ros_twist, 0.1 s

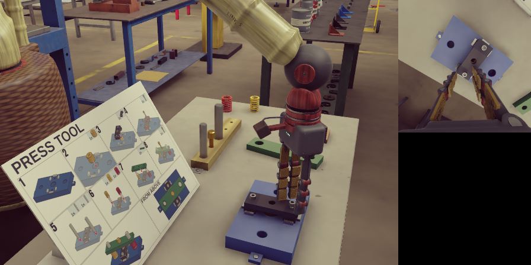R 821 -43 78, 0 0 -100, -55 83 0, 42. Base. Camera 867 -752 567, -30 85 -44, 94 33 -1

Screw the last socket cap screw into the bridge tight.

twist: {linear: {x: 0.000, y: 0.000, z: 0.000}, angular: {x: 0.00, y: 0.00, z: 2.09}}
gripper: {position: 0.042}
cmd_vel: {linear: {x: 0.000, y: 0.000}, angular: {z: 0.00}}
